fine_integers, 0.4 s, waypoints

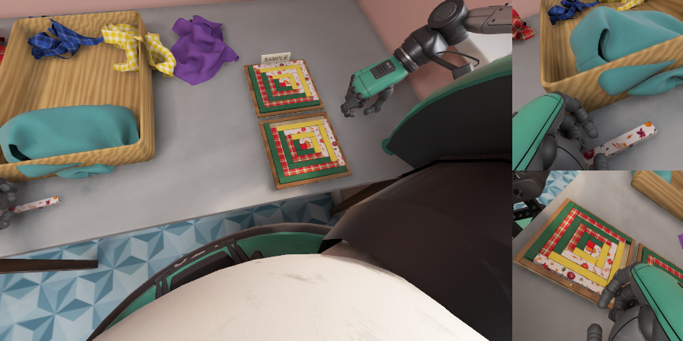R 283 -439 62, -14 -5 -99, 31 94 -10, 9, tips 17 30 107, 17 65 108, 6 43 74, -10 40 66, -21 39 59. L 422 346 16, -10 -35 -93, -97 23 2, 9, tips 18 -29 106, 18 -64 108, 7 -43 74, -10 -41 66, -21 -39 60. Base. Head -27 61. Camera 108 -30 493, 32 -23 -92, -46 -89 6
28294,-43861,6182,-4878,-29660,1131,946,1726,2965,10671,1736,6509,10838,603,4313,7364,-973,3991,6568,-2103,3907,5935,42168,34646,1632,17593,-22053,3158,941,1774,-2949,10643,1790,-6433,10752,666,-4348,7371,-1018,-4055,6570,-2113,-3877,5984,0,0,0,-4781,10578

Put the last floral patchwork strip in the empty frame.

28309,-43848,6170,-4875,-29658,1131,955,1725,2912,10670,1712,6476,10824,576,4336,7387,-977,3982,6563,-2161,3907,5946,42167,34689,271,18197,-21587,3158,313,1774,-3449,10643,1790,-5933,10752,666,-4351,7383,-1030,-4033,6476,-2083,-3869,5992,3,-1,0,-4780,10568
